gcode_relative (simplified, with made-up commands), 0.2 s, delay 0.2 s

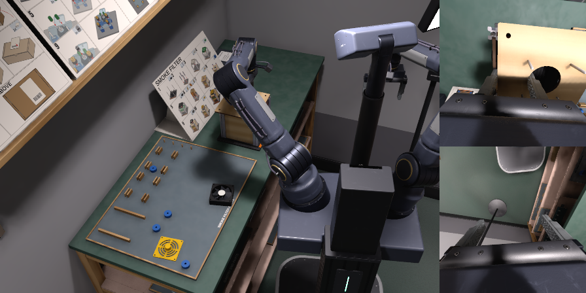R 362 -105 274, 0 0 -100, 0 100 0, 110. L 455 389 176, 0 0 -100, -97 26 0, 54. Base. Camera -1021 200 1345, 70 15 -70, 15 -99 -7

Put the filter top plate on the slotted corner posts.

T2 G91 G1 X3.0 Y0.1 Z-0.1 A0.0 B0.0 C0.0 S44.3
